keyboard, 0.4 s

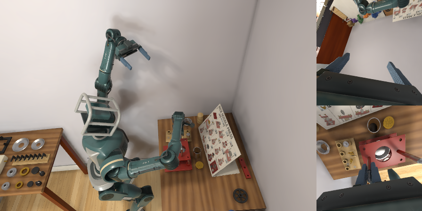R 24 1228 832, 0 100 0, 4 0 -100, 13. L -159 617 866, 63 39 -68, 70 10 70, 110. Base. Camera 2212, -8 73 67, 99 10 0

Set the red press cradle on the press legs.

R> d2 f13 s1 e1 x13
